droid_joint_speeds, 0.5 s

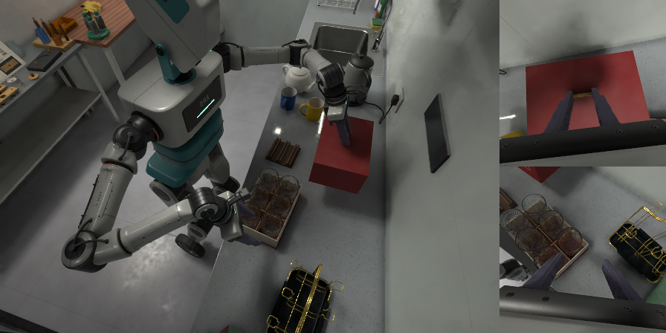R joints 63 70 -57 126 -98 73 13, 449 -221 189, 36 32 -88, 65 -76 -2, 86. L joints 88 38 -69 93 -114 98 60, 592 216 266, 42 8 -91, 18 -98 0, 41. Torso joints 378. Base. Camera 611 -519 1000, -29 50 -81, 87 48 -1

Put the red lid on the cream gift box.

[-0.03, 0.00, -0.02, -0.58, 0.02, -0.03, -0.33, 0.32, 0.22, -0.32, -0.21, 0.31, 0.19, 0.10, 0.59, 0.75, 0.000, 0.000, 0.000, 0.000]
